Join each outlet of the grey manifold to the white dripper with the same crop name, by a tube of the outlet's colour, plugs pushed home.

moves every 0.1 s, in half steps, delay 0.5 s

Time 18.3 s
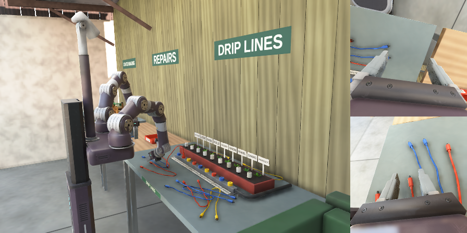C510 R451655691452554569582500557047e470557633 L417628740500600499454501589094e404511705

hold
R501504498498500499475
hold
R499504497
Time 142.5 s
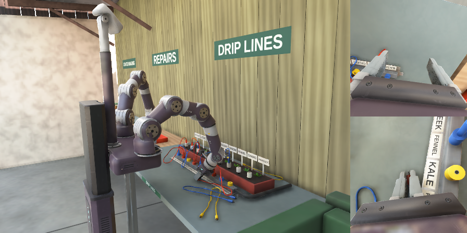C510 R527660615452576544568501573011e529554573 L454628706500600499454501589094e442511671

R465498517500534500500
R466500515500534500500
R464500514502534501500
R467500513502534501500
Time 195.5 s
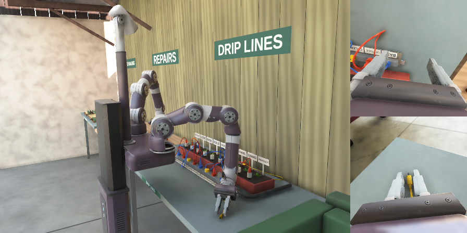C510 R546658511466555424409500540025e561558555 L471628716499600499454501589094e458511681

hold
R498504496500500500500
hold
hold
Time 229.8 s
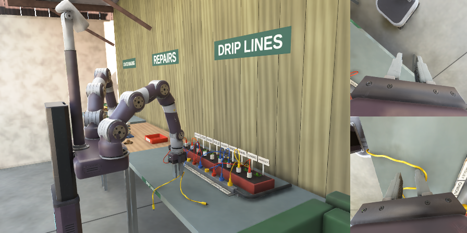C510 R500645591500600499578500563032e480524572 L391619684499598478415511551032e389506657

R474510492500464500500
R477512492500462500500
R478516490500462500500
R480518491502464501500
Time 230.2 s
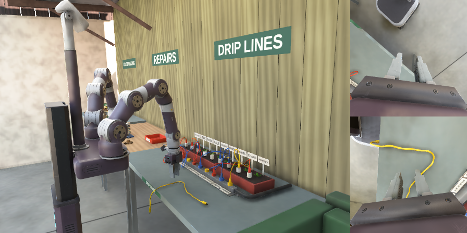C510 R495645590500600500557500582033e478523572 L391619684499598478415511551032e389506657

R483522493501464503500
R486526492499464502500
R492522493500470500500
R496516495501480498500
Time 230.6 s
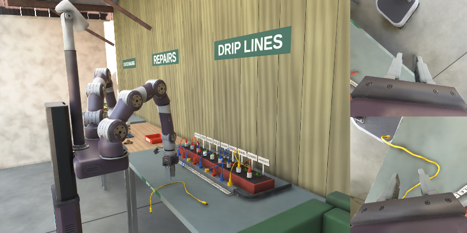C510 R489648588500600499531501595047e477524574 L391619684499598478415511551032e389506657

R498508496501490498500
R499502497500496500500
hold
hold
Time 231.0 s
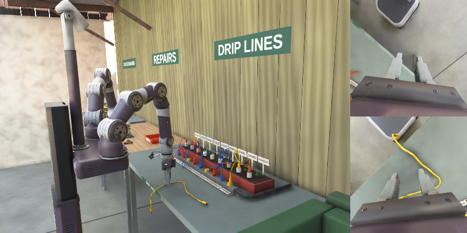C510 R486653587499600499503501600047e477528576 L391619684499598478415511551032e389506657

R500502512500500500482
R500506528
R500508539
R503510543
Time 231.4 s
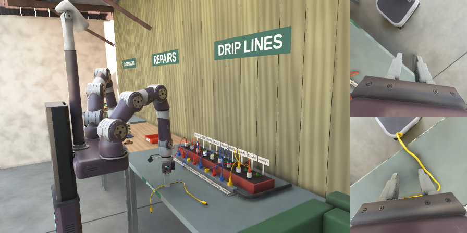C510 R485656587500600499492501600047e477530577 L391619684499598478415511551032e389506657

R502514533
R501518522
R501518510
R500516500
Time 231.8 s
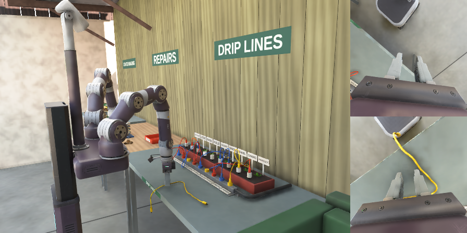C510 R485656590500600499492501600029e477531579 L391619684499598478415511551032e389506657

R499508497
hold
hold
R499498497502502501471
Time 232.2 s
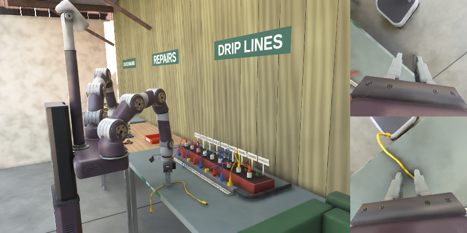C510 R486660598500600499492501600029e475536583 L391619684499598478415511551032e389505657

hold
hold
hold
hold
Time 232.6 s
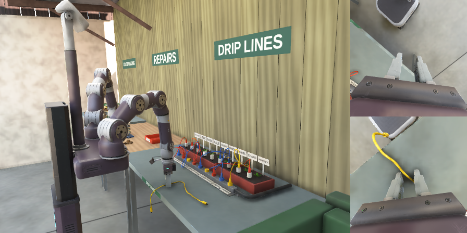C510 R486662598500600499492501600029e476538584 L391619684499598478415511551032e389505657

hold
R503484502
R508466507
R510448510
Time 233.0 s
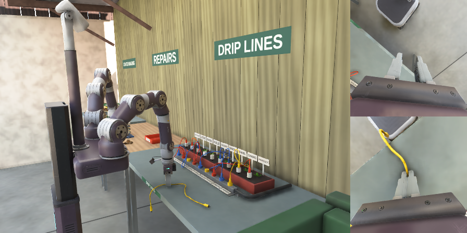C510 R486662598499600500493500600004e476538584 L391619684499598478415511551032e389506657

R513434517
R515428518
R515428518
R515430518
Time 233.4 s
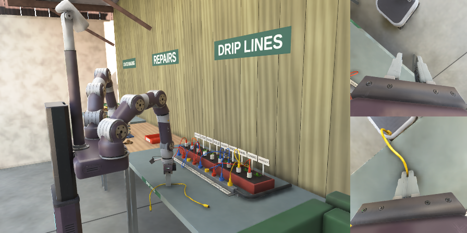C510 R486661598499600500493500600004e476537583 L391619684499598478415511551032e389506657

R516434516498502499500
R515450513498512499500
R514472508500522500500
R516488504500530500500
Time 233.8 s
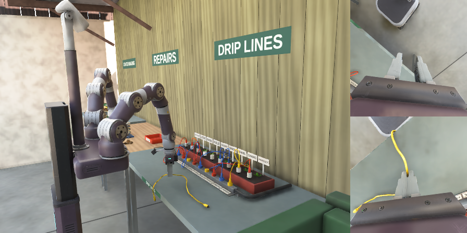C510 R489648602500600500493500600004e473526580 L391619684499598478415511551032e389506657

R514496503500534500500
R514498503501536498500
R513500501501536498500
R513500501501536498500
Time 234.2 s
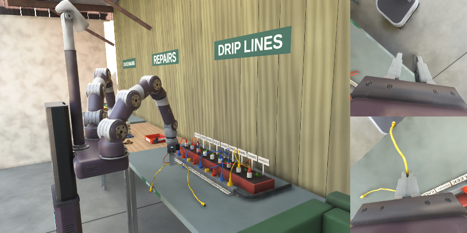C510 R492634606500600499497501600004e470518576 L391619684499598478415511551032e389506657

R515500502500536500500
R515498502500536500500
R514498503501536498500
R512500502501536498500
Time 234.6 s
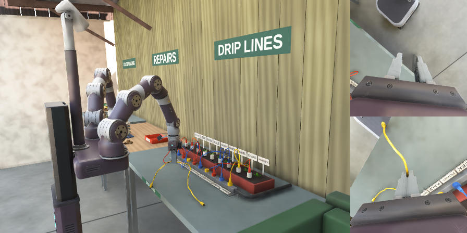C510 R496633608500600499522501598004e472518576 L391619684499598478415511551032e389506657

R512500502500536500500
R512502502500534500500
R513508501501530498500
R511526501501520498500
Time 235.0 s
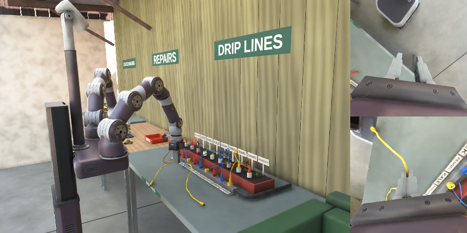C510 R499633608500600499548501588004e473520576 L391619684499598478415511551032e389505657

R507544504500510500500
R506554506
R506558506
R506558506
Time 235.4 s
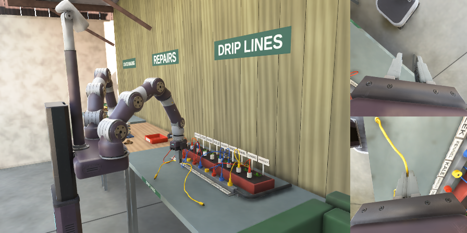C510 R502633610500600499570501571004e475522577 L391619684499598478415511551032e389505657

R504558505
R504558505
R506556506
R505546503
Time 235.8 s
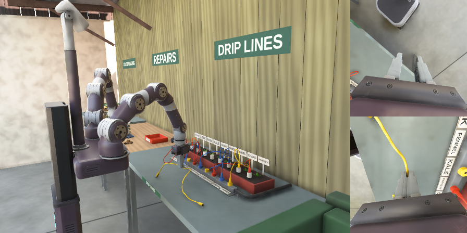C510 R504642611500600499577501563004e478529580 L391619684499598478415511551032e389505657

R503532502503500499530
R502514501
hold
R506510501
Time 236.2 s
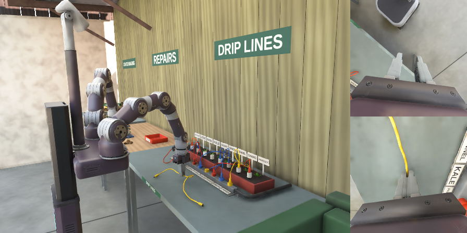C510 R506656613500600499577501563004e481541583 L391619684499598478415511551032e389505657

R503504499500500500540
R503486499498500499540
R504466500497502501512
R501448498
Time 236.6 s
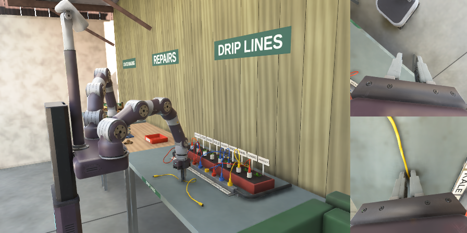C510 R506662613500600500577500564033e482547584 L390619684499598478415511551032e389505657

R498448496500500500500
R496466495
hold
hold
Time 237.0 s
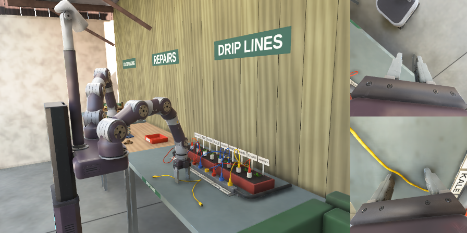C510 R506662614500600500577500564073e482547584 L391619684499598478415511551032e389506657

hold
hold
hold
R491494499509498508472
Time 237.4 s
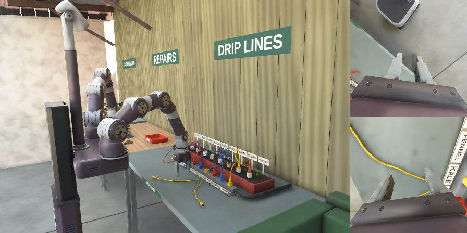C510 R507652614500600500577500563075e481539583 L391619684499598478415511551032e389505657

R483490502518496517500
R468486504522496522500
R449484508527496525500
R430484513529494526500
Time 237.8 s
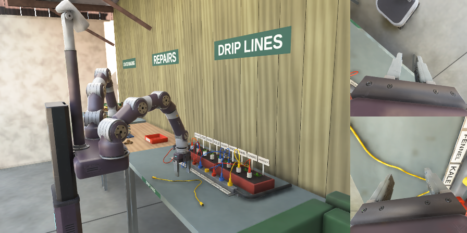C510 R507652614500600499577501563075e481539583 L391619684499598478415511551032e389505657

R419486516529494526500
R412490517530494529500
R409492517530494529500
R412498517530494529500
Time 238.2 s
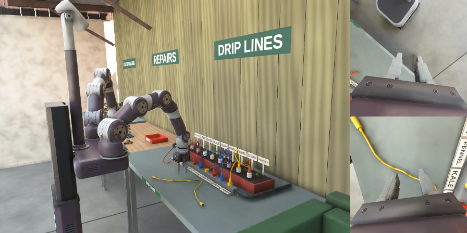C510 R503651615489599510576502565047e482537579 L391619684499598478415511551032e389505657

R418504515528494528500e503530506
R431512511529496526500
R445520508529496526500
R466522503524496523500
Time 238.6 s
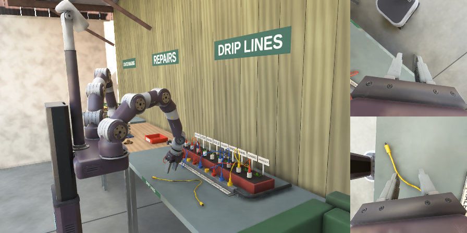C510 R486648618470591529573502569047e481535577 L391619684499598478415511551032e389506657

R482518499518496517500
R491510495510498510500
hold
R498500499
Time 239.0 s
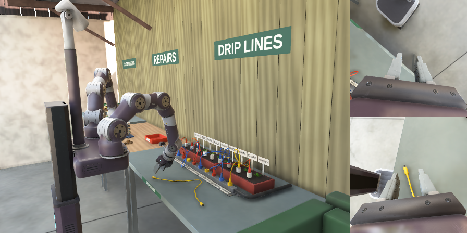C510 R469649622452575545570502572047e481541578 L391619684499598478415511551032e390505658

hold
R498500499502498501478
R498506503502492501500
R496514507500486500500
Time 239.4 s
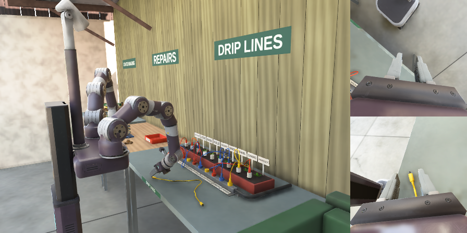C510 R464653622442562552567501574047e484552577 L391619684499598478415511551032e389505658

R494520506501486498500
R494524506501488498500
R496522502
R501516498
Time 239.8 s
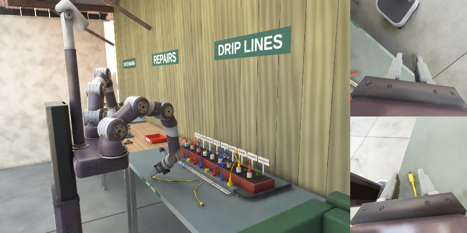C510 R464654623441561552567501574033e485552577 L391619684499598478415511551032e389505658

R501508498500500500500
R499506497498500499476
hold
hold
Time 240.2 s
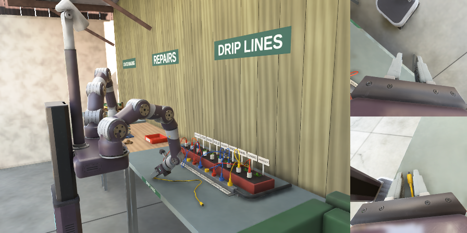C510 R463658624436562546559500581025e484558580 L391619684499598478415511551032e389505658

hold
hold
hold
hold
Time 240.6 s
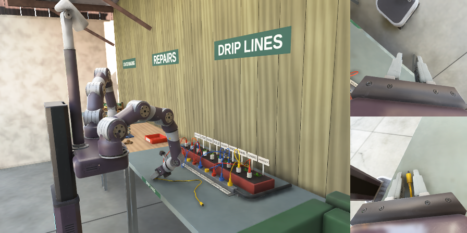C510 R463660625436561546558500581024e484560580 L391619684499598478415511551032e389505658

R500490496494498490500
R505472496491494479500
R517456498489492471500
R527454497487490467500
R542456499487488467500
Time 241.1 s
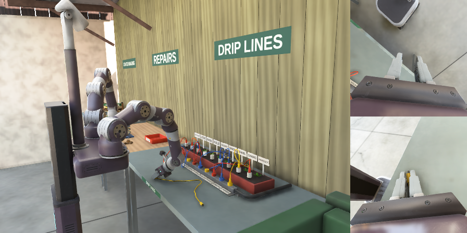C510 R463660625436561546558500581011e485560580 L391619684499598478415511551032e390505658

R554458499488488465500
R565464498488490465500
R572468500486490464500
R579472499486490464500
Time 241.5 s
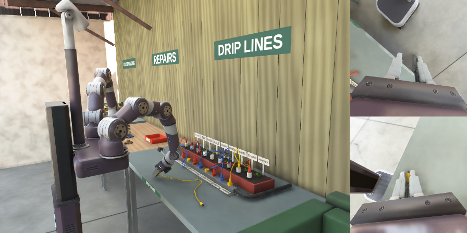C510 R465655625444572540555497583011e481549581 L391619684499598478415511551032e389505658

R585474500486490464500
R591480499486490464500
R593484498487490463500
R595488499489490464500
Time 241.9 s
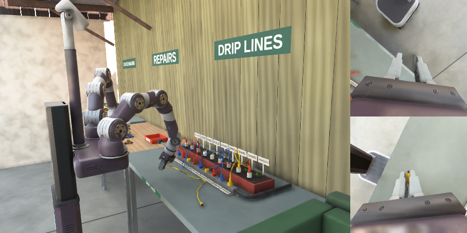C510 R476646625462588529547491588011e478536581 L391619684499598478415511551032e390505658

R595492499488490465500
R593496498486490464500
R591498499487490463500
R586502499487490463500
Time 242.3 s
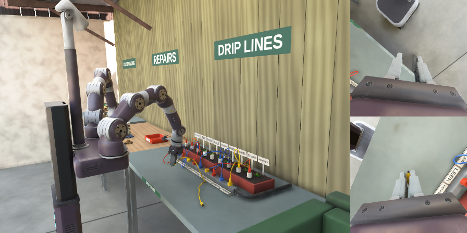C510 R495641625484597517537490592011e477531581 L391619684499598478415511551032e389505657

R579504499487490463500
R572508500487490463500
R563512499487490463500
R554516499487490463500
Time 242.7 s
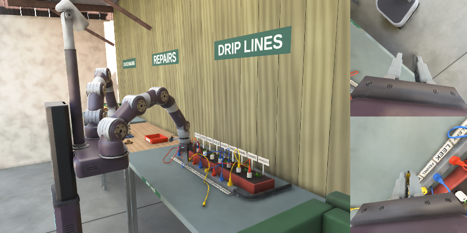C510 R515639626508599508527490596011e479534582 L391619684499598478415511551032e389505657

R544518500489490464500
R528518500492490470500
R514512499495492476500
R506506497496496486500
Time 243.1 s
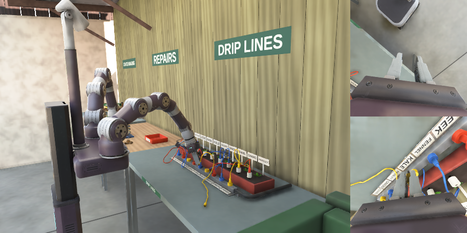C510 R533641627534594500517494598011e480542585 L391619684499598478415511551032e389505657

hold
hold
hold
R498498503501502498500
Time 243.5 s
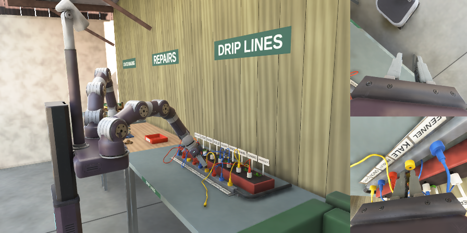C510 R542645627556583496508499600011e479551588 L391619684499598478415511551032e389505657

R496498507
R495502504499500497500
R498506499
R499508497
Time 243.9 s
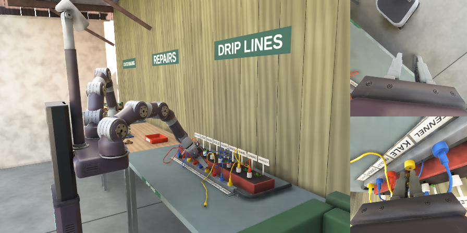C510 R543646627561579496506500600011e478553588 L391619684499598478415511551032e389505657

R499508497
R499510497501500503500
R499514495
hold
